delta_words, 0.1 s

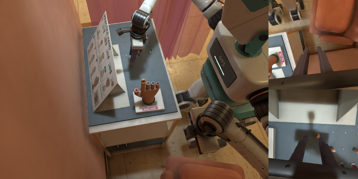R -22 864 641, -16 99 -2, -9 0 100, 37. L 196 721 163, 1 100 0, 14 0 -99, 25. Base. Camera 1742, -1 89 46, 100 1 0

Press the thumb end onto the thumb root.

R left 8 down 27 away 15 tipleft 1 L right 0 B500500500
